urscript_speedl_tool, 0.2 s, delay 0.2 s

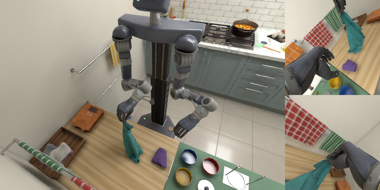R -155 732 450, -35 88 -34, -63 -48 -61, 0, tips 15 39 125, 23 50 126, 4 49 125, -13 47 122, -28 49 109. L 182 816 419, -23 97 -13, 84 26 47, 47, tips 15 -16 125, 21 -78 125, 4 -78 125, -13 -78 122, -28 -80 109. Base. Camera 1899, -4 75 66, 100 6 0

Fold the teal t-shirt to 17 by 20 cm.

speedl(in_tool([-0.079, -0.006, 0.072, 0.08, 0.01, 0.00]), a=5) # right
rq_move(255) # right
set_thumb([0.000, 0.000, 0.000]) # right
set_index([0.000, 0.000, 0.000]) # right
set_middle([0.000, 0.000, 0.000]) # right
set_ring([0.000, 0.000, 0.000]) # right
set_little([0.000, 0.000, 0.000]) # right
speedl(in_tool([0.000, 0.000, 0.000, 0.00, 0.00, 0.00]), a=5) # left
rq_move(130) # left
set_thumb([0.000, 0.000, 0.000]) # left
set_index([0.000, 0.000, 0.000]) # left
set_middle([0.000, 0.000, 0.000]) # left
set_ring([0.000, 0.000, 0.000]) # left
set_little([0.000, 0.000, 0.000]) # left
set_base([0.000, 0.000, 0.00])
